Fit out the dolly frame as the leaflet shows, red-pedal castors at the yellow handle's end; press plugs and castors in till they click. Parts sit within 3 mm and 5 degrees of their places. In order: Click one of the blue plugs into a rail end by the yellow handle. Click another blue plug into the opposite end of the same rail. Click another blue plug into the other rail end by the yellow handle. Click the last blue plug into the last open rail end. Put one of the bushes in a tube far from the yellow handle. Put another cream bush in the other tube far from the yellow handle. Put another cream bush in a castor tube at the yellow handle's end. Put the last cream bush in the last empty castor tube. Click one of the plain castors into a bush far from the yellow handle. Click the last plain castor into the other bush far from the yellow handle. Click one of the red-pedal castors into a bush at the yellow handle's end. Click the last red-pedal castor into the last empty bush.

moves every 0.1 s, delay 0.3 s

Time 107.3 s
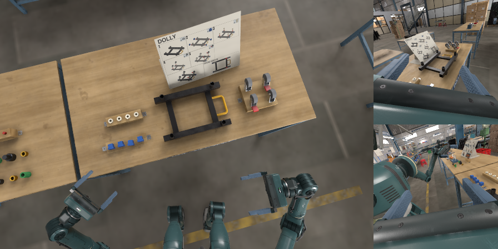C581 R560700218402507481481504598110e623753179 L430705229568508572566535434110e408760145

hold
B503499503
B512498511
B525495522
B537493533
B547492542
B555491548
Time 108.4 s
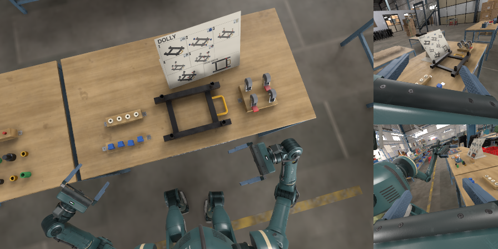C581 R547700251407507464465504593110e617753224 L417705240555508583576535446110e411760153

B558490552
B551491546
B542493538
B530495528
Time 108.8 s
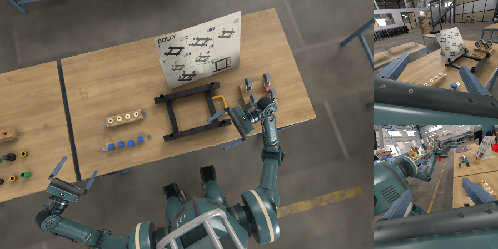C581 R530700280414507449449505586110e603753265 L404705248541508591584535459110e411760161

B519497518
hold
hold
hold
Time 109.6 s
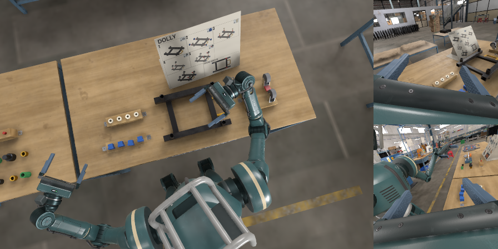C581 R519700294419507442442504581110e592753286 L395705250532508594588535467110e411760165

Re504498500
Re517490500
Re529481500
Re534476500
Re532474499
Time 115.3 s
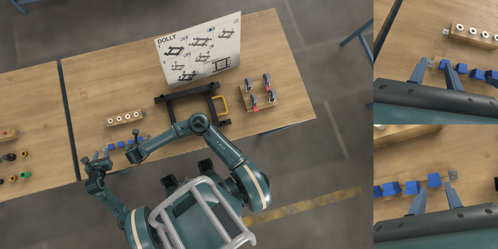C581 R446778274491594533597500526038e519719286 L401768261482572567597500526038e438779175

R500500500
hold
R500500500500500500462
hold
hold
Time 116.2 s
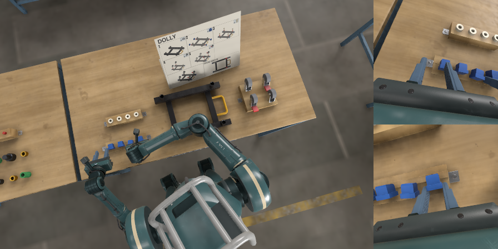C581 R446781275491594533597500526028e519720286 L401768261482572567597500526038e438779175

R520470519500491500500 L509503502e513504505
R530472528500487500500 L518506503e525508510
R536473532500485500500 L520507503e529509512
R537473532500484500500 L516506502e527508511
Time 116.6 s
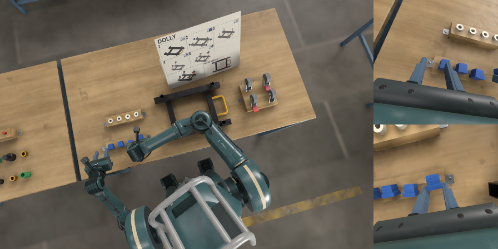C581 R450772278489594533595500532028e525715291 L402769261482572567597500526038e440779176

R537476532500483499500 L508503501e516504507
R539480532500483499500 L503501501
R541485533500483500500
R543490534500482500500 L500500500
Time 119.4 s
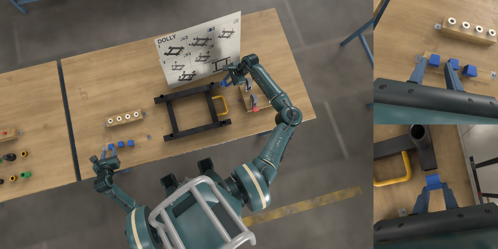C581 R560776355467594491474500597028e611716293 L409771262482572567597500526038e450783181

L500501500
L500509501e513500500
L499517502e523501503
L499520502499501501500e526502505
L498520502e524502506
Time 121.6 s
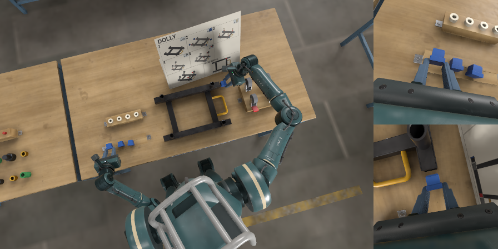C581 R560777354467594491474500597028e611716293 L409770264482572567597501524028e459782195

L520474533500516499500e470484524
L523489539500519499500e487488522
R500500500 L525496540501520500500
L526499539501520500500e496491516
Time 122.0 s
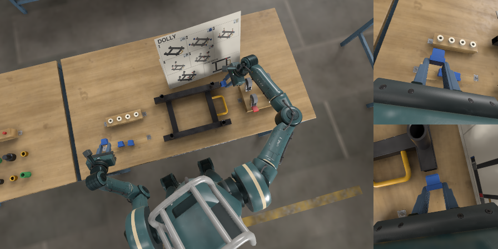C581 R560777354467594491474500597028e611716293 L412750271489572568599501514028e442775209

L526500536501520500500e494490515
L525500534500520500500e496489516
L524500532500520500500e499488518
L524500531501520500500e499488519
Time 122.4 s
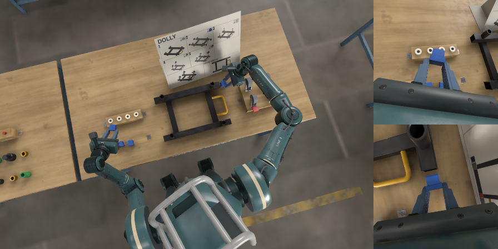C581 R560777354467594491474500597028e611716293 L423748287510572568599501485028e440771217

L523500528501520500500
L522499526500520500500
L521499525500520500500
L520501523501519500500e489483513
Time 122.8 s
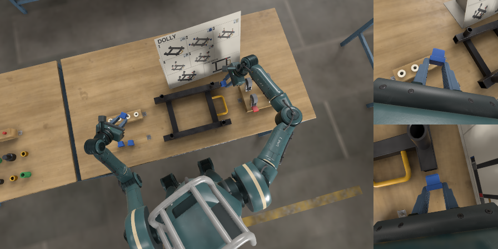C581 R560777354467594491474500597028e611716293 L433748301529572562590501457028e439766225

L520504522501520500500e480481508
L517509521500520500500e479481507
L515516519500519500500e488483510
L514524518500519500500
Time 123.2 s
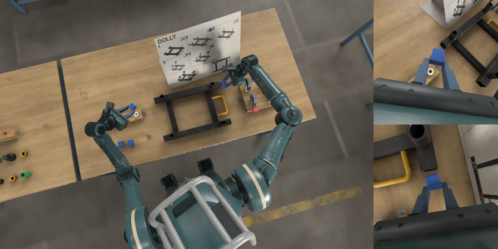C581 R560777354467594491474500597028e611716293 L442749311547572551574500432028e434758232

L513532517500519500500
L511539516500520500500
L509541516500519500500
L509537513500515500500
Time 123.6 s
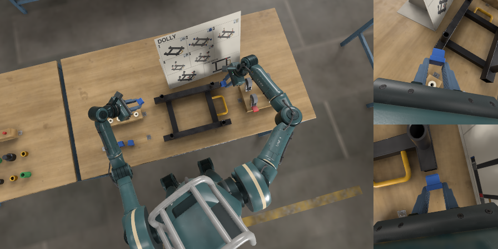C581 R560777354467594491474500597028e611716293 L448757320560572535551500414028e432751237

L510529509501509501500
L509519504501504501500
L504508501
hold
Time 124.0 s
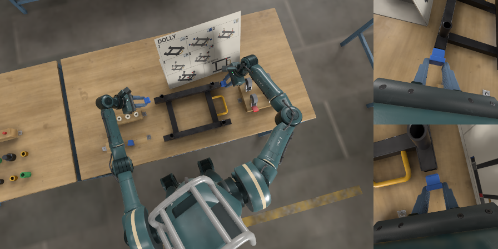C581 R560777355467594491474500597028e611716293 L452773325567572519528499404028e435744244

hold
L501503498499500499500
R499500500 L503506496499501499500
R495500498499501500500 L506506497499501499500
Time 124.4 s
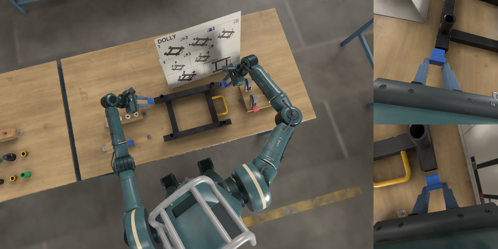C581 R560777354467594491474500597028e611716293 L454776326567572518526500403028e436744244

R490500496499501501500 L508502500
R489500496 L509501501
R491499497 L508500501
R493500497 L505500501
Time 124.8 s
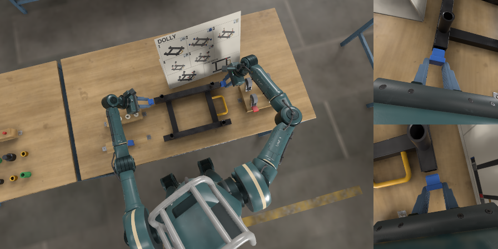C581 R559777354467594491475501597028e611716293 L455778325568571517525499403028e437745243

R496501499500500500500
hold
hold
R496501499 L504500501
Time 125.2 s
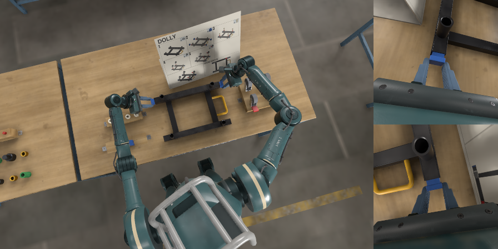C581 R555776353466594491475500597028e611716293 L458778326568571517525499403028e438746244

R490501497 L509500502
R488500497 L512500503
R487500497 L512499502
R482500496 L517499503
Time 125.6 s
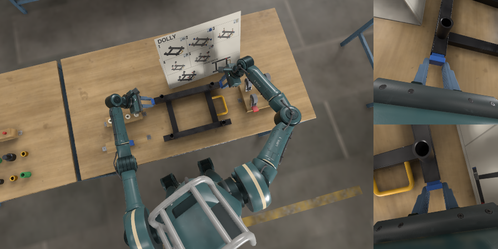C581 R554776353466594491475500597028e610716293 L459778326568571517525499403028e438746244

R478500495 L521499504
R477500495 L522499504
R476500494 L523499504
R476500494
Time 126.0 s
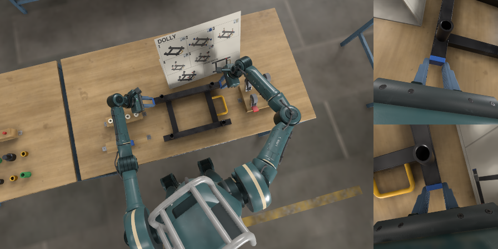C581 R553776352469595492477500597028e610716294 L460778326566573517526499404028e439746244

R477500495 L522499504
R483500496 L517499503
R490501497 L510499502
R496501499 L504500501
R502501500 L498500500
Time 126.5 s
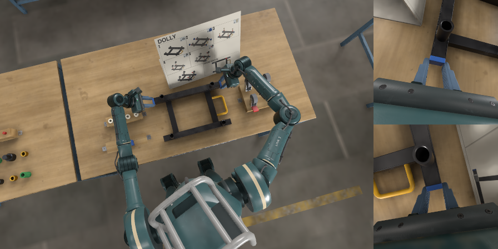C581 R553776352469595492476500597028e610716294 L460778326566574517526498404028e439746244

R503501500 L497500500
hold
hold
R500500500500500500500 L500500500500500500500
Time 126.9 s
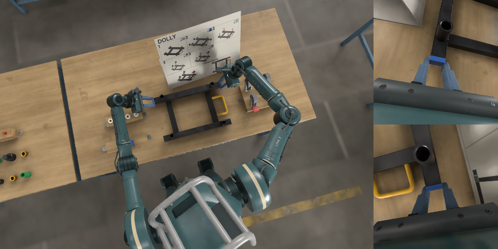C581 R553776352467594491475500597028e610716294 L460778326568572517525499403028e439746244

hold
hold
hold
R500500500500500500510 L500500500500500500510
hold
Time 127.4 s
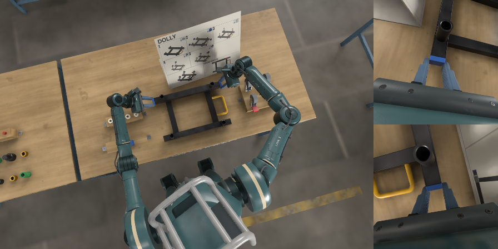C581 R553776352467594491475500597028e610716294 L460778326568572517525499403028e439746244

hold
hold
R502495501500500501500 L497496499500499500500
R506482502 L490486498500496499500
R507467502500501500500 L484478497500491499500
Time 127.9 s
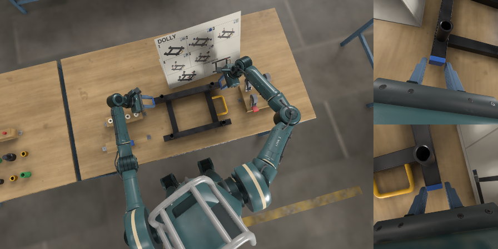C581 R553776352467594491475500597038e610716294 L460778326568572517525499403038e439746244

R500454500500502500500 L482477497500486500500
R487455496500506500500 L481480497500482500500
R470471492501512501500 L480484497500481500500
R458487489502517502500 L478488496500480500500
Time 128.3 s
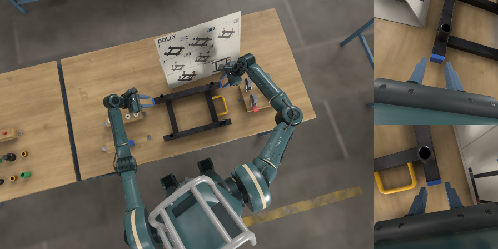C581 R555767353467594492476500597038e612712293 L456771325566571523534499406038e436749241

R454497487502519502500 L477492495500480499500
R454500487502520502500 L476496494500480499500
R455500487502520503500 L474499493500481500500
R458500488502520503500e487497508 L473500492501481500500
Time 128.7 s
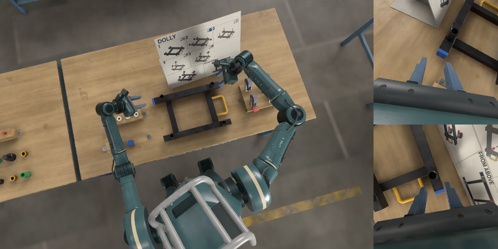C581 R544756350465594498491499600038e611710293 L448765324558572538556499417038e434754236

R459500488502520503500e486496508 L471500490501481500500
R461499488502519503500 L470500488500481500500
R461500487502519502500 L469500487500480500500
R463500487502520502500 L469501485500481500500
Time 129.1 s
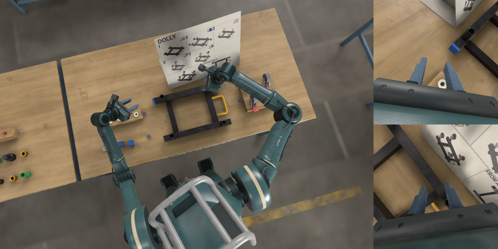C581 R523756344463592513524495597038e606710297 L436764320543571556580499440038e433762226

R464499487502520503500 L468500483500481500500e495512482
R466499486502520503500e471497511 L468500482500481500500e495511482
R467499485501520502500 L468500481500481500500e497509483
R467498485502520502500 L470500482500483500500e501507486
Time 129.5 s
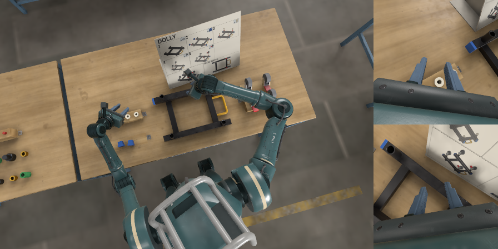C581 R508756339466591525548494588038e598709300 L424764315527571565593499462038e432765220

R468499484502520502500 L476500485500487500500e507507493
R469500484502519502500 L485500490500491500500e511506499
R470500483502520503500 L493501495e508504501
R471500482502520503500
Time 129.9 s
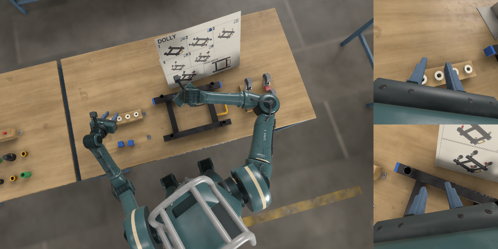C581 R492755331473588538573493568038e580708305 L410764306507571570600500491038e432770213

R472501481502520502500 L500500500
R473503480502519502500
R473505478502519503500
R474506477502519503500
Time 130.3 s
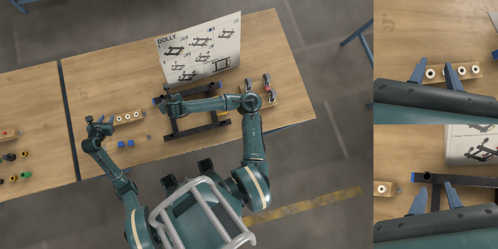C581 R480755324482586547590495543038e561709305 L407764304503571570600499497038e434771213

R474508476502520502500
R475509476502519502500
R475510474502519502500
R478509477502517502500
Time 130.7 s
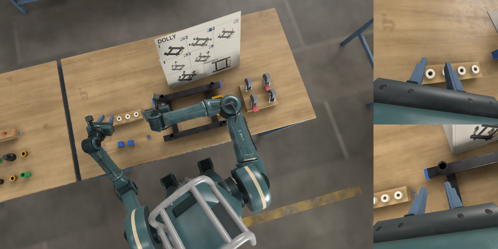C581 R468757314494584553599497516038e542711300 L407764304503571570600500497038e434771213

R483507481501513502500
R489504487501508501500
R495501494500504501500
R499501499500501500500
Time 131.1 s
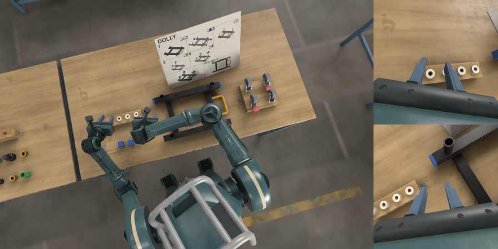C581 R459761305505583555600499492038e529714294 L407764304503571570600500497038e434771213

hold
hold
B499500503
B495501514
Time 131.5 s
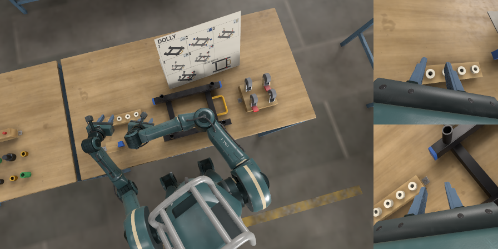C581 R457762301509583555599500484038e524715290 L407764304503571570600500496038e434771213

B488503532
B481505549
B477506559
B476505562
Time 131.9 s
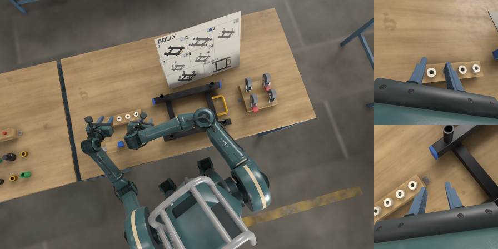C581 R454763299507583555599500487038e521715288 L405764300501571570600500499038e434771207

B478505557
B482504547
B488503530
B495501512
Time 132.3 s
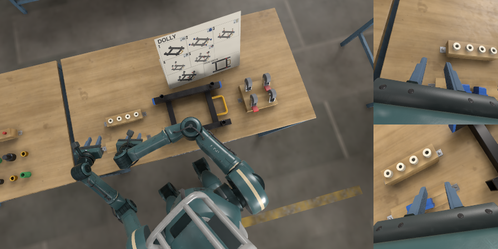C581 R439762275498583556600500504038e506715276 L390764268489571569599499516038e435771181

hold
hold
hold
hold
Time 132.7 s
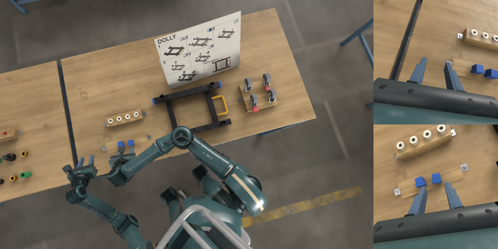C581 R434762264493583556599500512038e502715272 L386764253484571569597499524038e436771173

hold
hold
R500510500 L500506500
R500520500 L500510500
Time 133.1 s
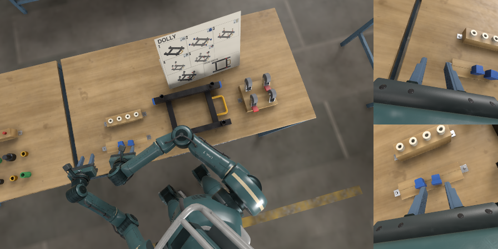C581 R434762265493583556599500512038e502715272 L386764254484571568597500524038e436771173

R500523500 L500509500
R500518500
R500510499 L500501500500500501500
hold
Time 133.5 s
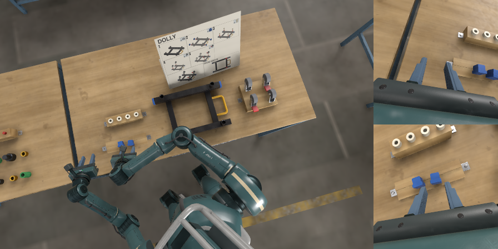C581 R434769265494583556599500512038e502718272 L386767254484571568597500524038e437772173

R500500500
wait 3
R499510508
R498520514
R499522513499499500500
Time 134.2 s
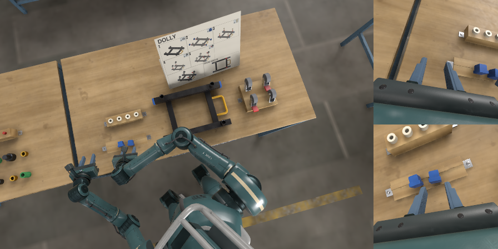C581 R434771265493583556599500512038e502720272 L386767254483571568597500524038e437772172

R499517507
R500509502500500500500
R500504500
hold
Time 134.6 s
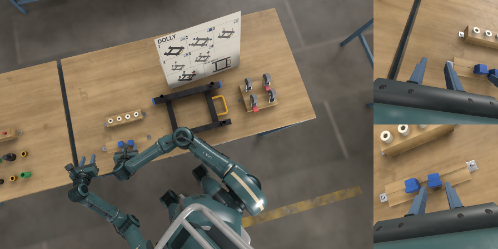C581 R434778269493583555599500512038e504722272 L386767254483571568597500524038e437772172

hold
R500500500500500500462
hold
hold
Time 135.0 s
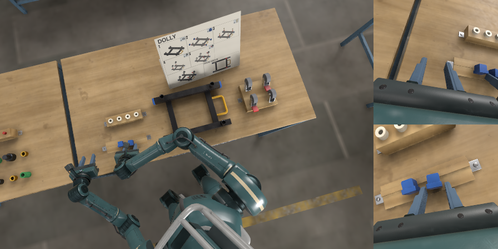C581 R433780270493583555599500512038e504724272 L386767254483571568597500524038e437772172

hold
R501497500
R503486502500499500500
R508474505500496500500 L502500500
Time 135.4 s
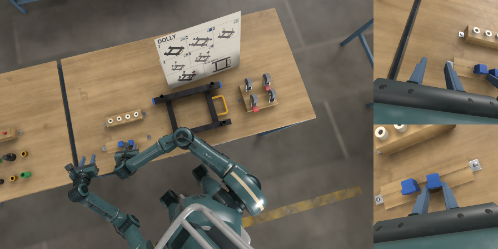C581 R433780270493583555599500512028e504724272 L386767254483571568597500524038e437772172

R520468511500492500500 L511500503e511504507
R531466517500488500500 L522502507e524507514
R537467519500485500500 L533503511500499500500e538509521
R538467518500484499500 L539504511e547508524
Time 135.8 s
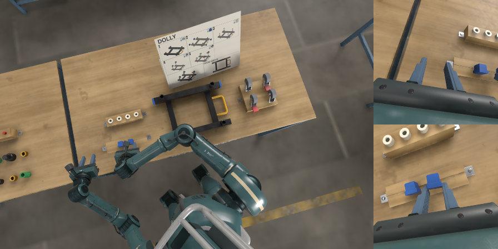C581 R436773271491583555599500517028e505721275 L386767254483571568597500524038e438772172

R539468518500484499500 L543504512500499499500e545507518
R540470517500484499500 L543504512e535506507
R543475517500483499500 L541504512e525506498
R546481517500482500500 L538503512e512506491
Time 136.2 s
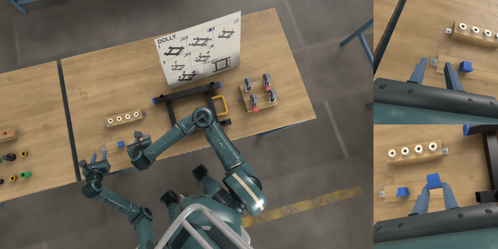C581 R453757280477583551591500540028e528710294 L403769260483571569597500524038e457776182

R548489517499482500500 L530503510e502505489
R549495516499481500500 L521502506500499500500e501503493
R549499514500481499500 L511501503
R551500513500481499500
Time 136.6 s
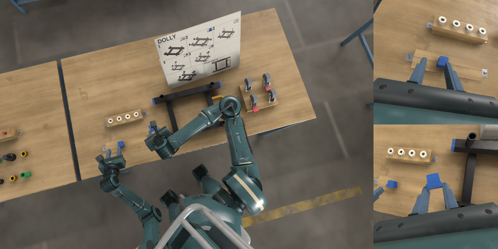C581 R473748287464583543578501563028e556706302 L419770265482571568597500525038e463778180

R552501512500482500500
R552500511500482500500
R552500511500482500500
R552500510500482500500
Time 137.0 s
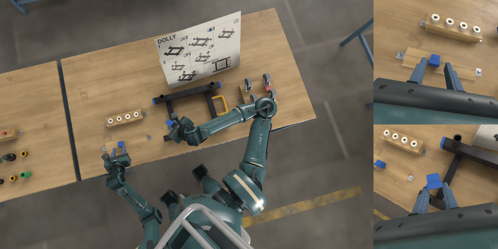C581 R494748293454583532557500582028e591707297 L422771265482571568597500526038e464779179

R553500510500482500500
R554500509500482499500
R554501508500483499500
R554501508500483499500e529501455
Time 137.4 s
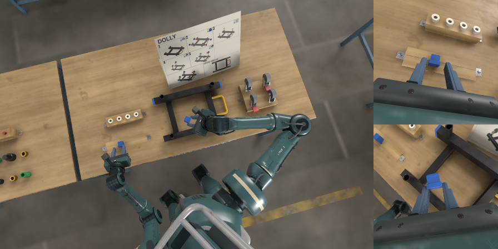C581 R516748298447583519534501594028e620706277 L422771265482571568597500526038e464779179

R554500508500482500500e521503461
R553500507500483500500e515504467
R554501506500483499500e511503473
R554502506500483499500e507504480
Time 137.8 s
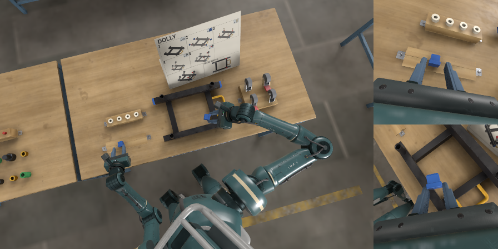C581 R539748301444583505510501600028e633706258 L422771265482571568597500526038e464779179

R553504507500484500500
R551511506500485500500
R539526504500488499500
R526541503500492499500
